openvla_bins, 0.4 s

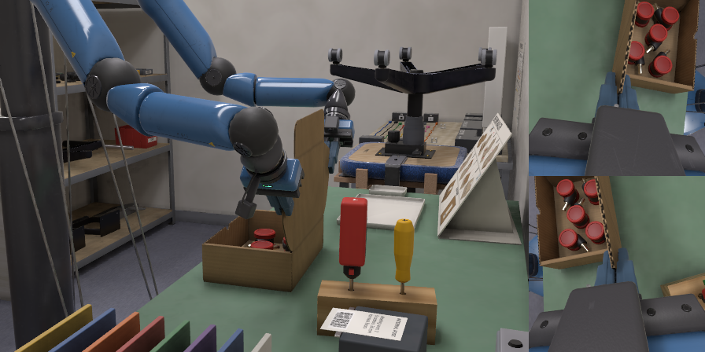R 36 54 1137, 23 54 80, 94 7 -32, 6. L 149 -23 1482, -19 84 -51, -96 -6 27, 6. Base. Camera 486, 0 -98 -22

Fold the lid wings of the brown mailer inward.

118 127 133 129 179 138 0 116 128 129 127 77 116 0 128 128 128
